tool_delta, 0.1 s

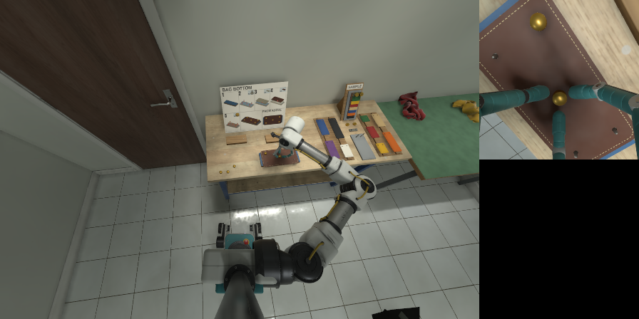R 248 891 462, 0 100 2, 85 -1 53, 26, tips 0 -19 200, 16 10 200, -17 10 199. Base. Camera 1780, 0 90 44, 100 0 0

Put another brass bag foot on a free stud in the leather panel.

R508468474498508494499t500501500i500500500m500500500 B500500500
